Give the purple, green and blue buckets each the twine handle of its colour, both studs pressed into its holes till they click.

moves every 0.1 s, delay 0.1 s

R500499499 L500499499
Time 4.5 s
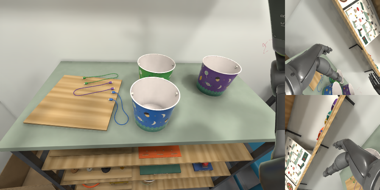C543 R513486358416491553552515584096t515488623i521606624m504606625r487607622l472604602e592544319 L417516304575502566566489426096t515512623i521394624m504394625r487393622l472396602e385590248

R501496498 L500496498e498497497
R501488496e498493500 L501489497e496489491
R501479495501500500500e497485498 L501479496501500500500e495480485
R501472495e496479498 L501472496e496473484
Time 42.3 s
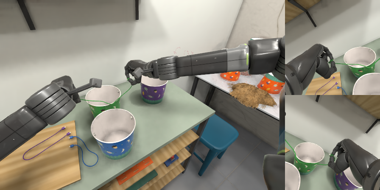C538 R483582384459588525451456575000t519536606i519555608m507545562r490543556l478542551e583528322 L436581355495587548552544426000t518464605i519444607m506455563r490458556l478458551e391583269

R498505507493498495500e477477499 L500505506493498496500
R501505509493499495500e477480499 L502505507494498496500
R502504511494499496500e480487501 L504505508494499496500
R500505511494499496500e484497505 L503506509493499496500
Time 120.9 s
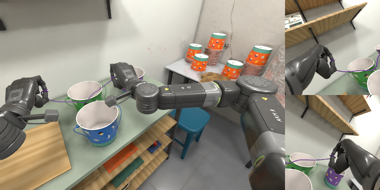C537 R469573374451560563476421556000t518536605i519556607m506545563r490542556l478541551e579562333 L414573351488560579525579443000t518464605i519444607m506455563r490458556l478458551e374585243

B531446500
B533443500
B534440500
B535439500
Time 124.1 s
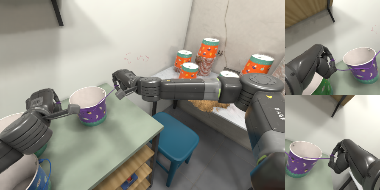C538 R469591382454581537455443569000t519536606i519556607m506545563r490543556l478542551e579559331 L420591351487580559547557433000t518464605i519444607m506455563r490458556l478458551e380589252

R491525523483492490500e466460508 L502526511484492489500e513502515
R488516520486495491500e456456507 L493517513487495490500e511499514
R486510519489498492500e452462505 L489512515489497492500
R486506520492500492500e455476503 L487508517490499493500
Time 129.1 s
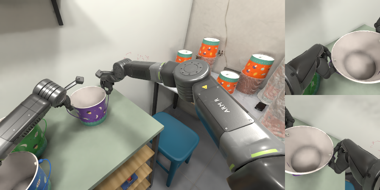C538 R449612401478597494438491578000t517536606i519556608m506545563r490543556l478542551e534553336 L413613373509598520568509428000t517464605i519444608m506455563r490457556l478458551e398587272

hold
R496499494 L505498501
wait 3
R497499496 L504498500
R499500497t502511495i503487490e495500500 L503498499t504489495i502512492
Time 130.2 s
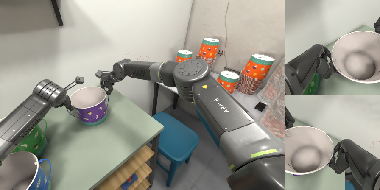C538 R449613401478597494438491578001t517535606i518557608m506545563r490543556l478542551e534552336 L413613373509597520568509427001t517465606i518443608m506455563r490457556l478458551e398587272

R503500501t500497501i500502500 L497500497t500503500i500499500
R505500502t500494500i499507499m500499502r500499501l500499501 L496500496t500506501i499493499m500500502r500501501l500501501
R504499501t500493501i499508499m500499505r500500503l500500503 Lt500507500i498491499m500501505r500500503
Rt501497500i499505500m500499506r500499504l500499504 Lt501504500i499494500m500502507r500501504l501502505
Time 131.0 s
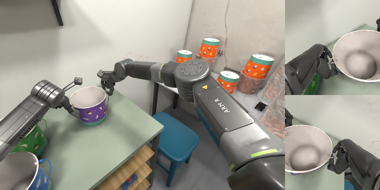C538 R450613402478597494438491578011t517528606i517566608m506544571r490541561l479540557e535553336 L412614372509598520568509427012t517472606i518434608m506457572r490460563l479460555e397588271

R502494500r500501503l500500502 L499494497t500496499i500504499m500500499r499500500l500500501
R505486502t500498500i500502500r500500502 L496486495t500497499i500503499m500500499r500500499e493492498
R509475503501500500500r500500501l501500500 L492475491501500500500t500499500i500500499m500501500r500500499
R515466500504501502500t499494501i499505500 L490466485504502502500t499506501i499494501m500500502r500500501l500500501
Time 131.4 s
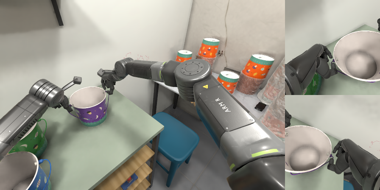C538 R451611403479597494438491578011t517528606i517566608m506543574r490540565l478539559e535552336 L412611371509597520568509427008t517470606i518436607m506456572r490460565l478461558e396587271

R522461491509503505500t499491500i499508499e538462497 L490463477509504506500t499512502i499488501
R526464484512504507500t500496500i500503500e544455493 L490465473512506508500t500505501i500496501
R524472480512504507500t499494500i499506500e539461490 L493472474512506508500t499506500i499494500
R520484480510504506500t498491506i498509506e533478491 L495481478510505507500t498509503i498492503
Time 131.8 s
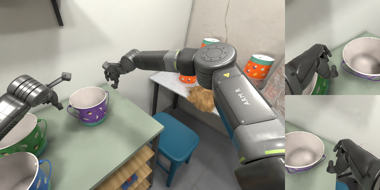C538 R458597401473596505441480578022t517521607i517573607m506543574r490540566l479539559e548539335 L407598364504595530564521426021t517478607i517428608m506457574r490460566l478461559e388584264

R517487481509503507500t498490507i498510507e534492494 L495484482510505507500t497512508i498487509
R517489482509503507500e539510497 L496487482510505506500t499509507i499491508
R517487481509503507500e543525498 L496485480511505507500t500504502i500498501
R524482476513505508500t499495507i500506509e551541496 L495480473515507509500t499504505i500496506
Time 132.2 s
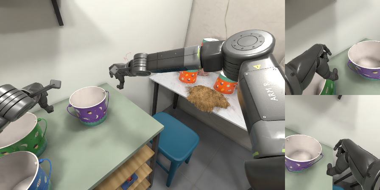C538 R465592395465592519447464577036t515511613i515583614m506543574r490540566l479539559e563534332 L405591357498590544556537426037t514488614i515416616m506456574r490460566l478461559e381586255

R532475470518507510500t500493511i500508511 L493474466519509512500t500508510i500491510
R537470465522508513500t501496506i501503504 L492471461521510514500t500504507i500496506
R538469462523508514500t501496504i501504503 L492471460521510514500t501506505i500495503
R533474466520507513500t503495501i500504501 L493475466518509512500t501504502i500497501
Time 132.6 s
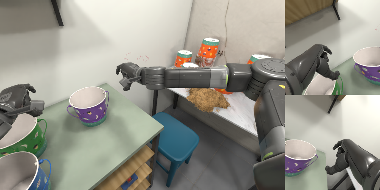C538 R476582384456579542460441570047t515504623i515590624m506543574r490540566l479539559e584550328 L402581346490576564540562433048t515496622i515409624m506456574r490460566l478461559e372587237

R525480475515505510500t503495502 L495483477513506508500
R514489486509503505500t501496501 L498491489507503504500t501503501
R506496495t498499500 Lt499502500
R501500499501500500500 L499499500t499501500
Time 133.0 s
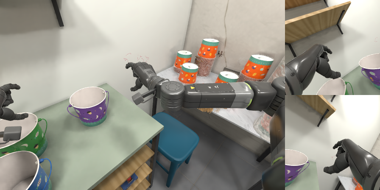C537 R487573375450561561475422557054t518500624i515594625m506543574r490540566l479539559e595557323 L400573337488561578525578443054t516500624i515406625m506456574r490460566l478461559e368587223

R500500500 L499500500
hold
hold
hold
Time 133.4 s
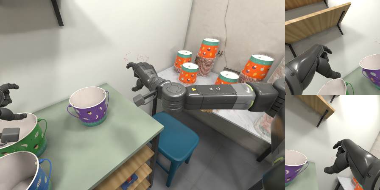C537 R487573375450561562475421557054t516500624i515594625m506543574r490540566l479539559e596558322 L399573337488561579525579443055t515501624i515406625m506456574r490460566l478461559e368586222

R500500500
R500501500
R500501500
hold
hold
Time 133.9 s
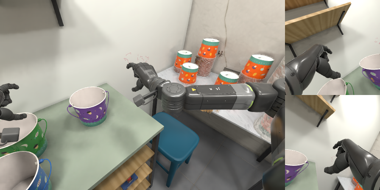C537 R487574375450561562475422557054t516500624i515594625m506543574r490540566l479539559e596558322 L399573337488561579525578443055t515501624i515406625m506456574r490460566l478461559e368586222

hold
hold
hold
hold
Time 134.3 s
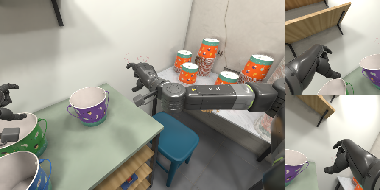C537 R487574375450561562475422557054t516500624i515594625m506543574r490540566l479539559e596558322 L399573337488561579525578443055t515501624i515406625m506456574r490460566l478461559e368586222

hold
hold
hold
hold
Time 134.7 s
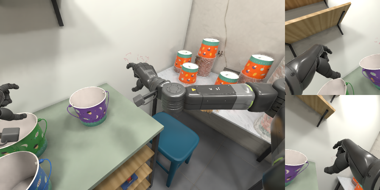C537 R487574375450561562475422557054t516500624i515594625m506543574r490540566l479539559e596558322 L399573337488561579525578443055t515501624i515406625m506456574r490460566l478461559e368586222

done
